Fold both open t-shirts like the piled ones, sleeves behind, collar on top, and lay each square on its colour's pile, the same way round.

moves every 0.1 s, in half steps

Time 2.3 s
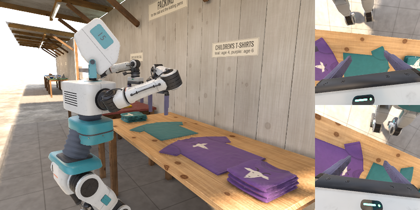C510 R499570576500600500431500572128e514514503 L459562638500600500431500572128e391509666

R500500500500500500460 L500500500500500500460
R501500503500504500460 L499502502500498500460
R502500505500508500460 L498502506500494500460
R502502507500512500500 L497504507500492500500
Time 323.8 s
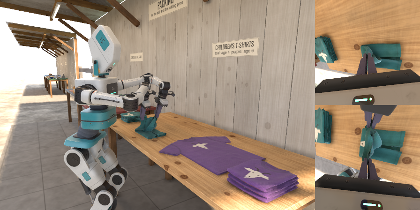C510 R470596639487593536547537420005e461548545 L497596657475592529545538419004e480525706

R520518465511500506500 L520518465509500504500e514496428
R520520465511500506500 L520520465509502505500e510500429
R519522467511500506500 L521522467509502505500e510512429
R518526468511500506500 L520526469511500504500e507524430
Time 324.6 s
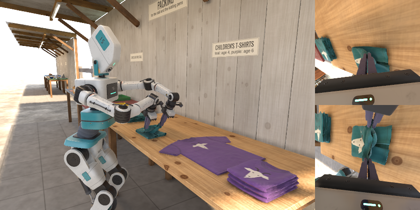C510 R478608625479584549544553427005e451561529 L505608642468584543540553426004e483533674

R516534476507500505500 L516536476507500503500
R512530479507500503500 L512532479506500502500
R508526484506500502500 L511526483506500502500
R507522488504500501500 L509522488
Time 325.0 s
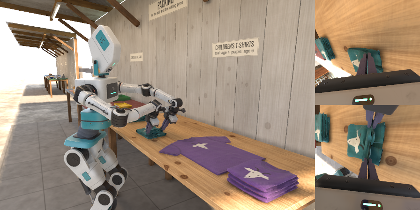C510 R480615620477581554542558430005e448565527 L508615638465581547539558428004e479543659

R505516491 L505516491502502501500
R504508495502500501500 L502508494502502501500
hold
hold
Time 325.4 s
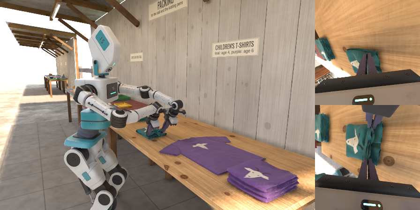C510 R481617619477581555542559431005e447567526 L508617637465581548538559429004e476546653

hold
hold
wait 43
R501500498 L503502499
R504502495497500501500 L504502495498498499500
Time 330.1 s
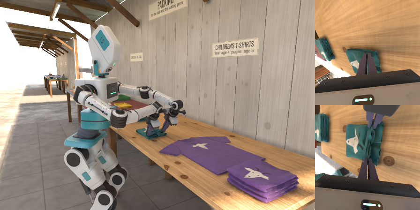C510 R481617619477581554542559431005e447567526 L508617637465581547538558428004e476547653

R505502493496500500500 L505504493497498497500
R505502493496500499500 L507504494497500497500
R505502493497500497500 L505502491496500499500
R505504491496500499500 L506504489496500499500
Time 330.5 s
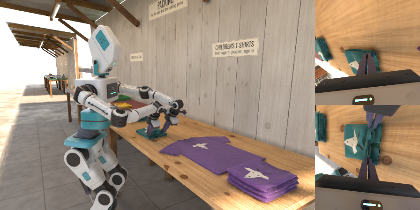C510 R482617617478583552543556429005e447566526 L510617635466583545540556427004e476547652

R505504493496500499500 L505504493
R504502495 L504502495499500497500
L503500497
L503500499498500499500
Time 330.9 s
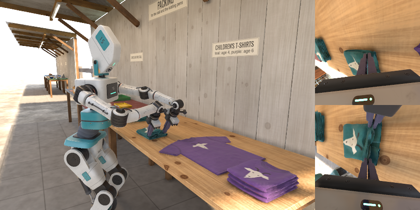C510 R483618617478583551543555428005e448565526 L510618634467584544541554427004e475547651

hold
hold
R500500500500500500518 L500500500500500500518
hold
hold
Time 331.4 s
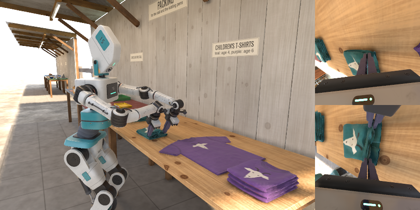C510 R483618617478584551543555428007e448565526 L510618634467584544540554426007e475547651

hold
hold
hold
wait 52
R501500496496500499500 L501500496498500499500
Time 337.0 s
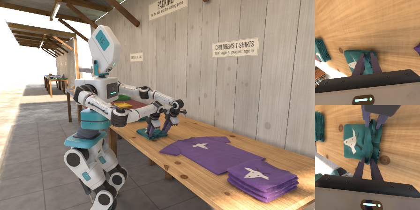C510 R483618616478584550543554428023e448565526 L511618634467584544540554426022e475547651

R503502493494500498500 L503500493496500499500
R504502489493500495500 L504502489493500497500
R508502486491500495500 L508502486491500495500
R509502482489500494500 L508502484489500494500
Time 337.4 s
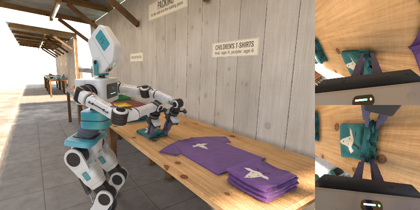C510 R484618614481587545545548425023e448564526 L512618631470587539542549423022e477545654

R510502480488500493500 L510502480488500493500
R512502479486500492500 L510500478486498492500
R513502477484502492500 L511500476484498492500
R513500477483502489500 L513500477482500491500
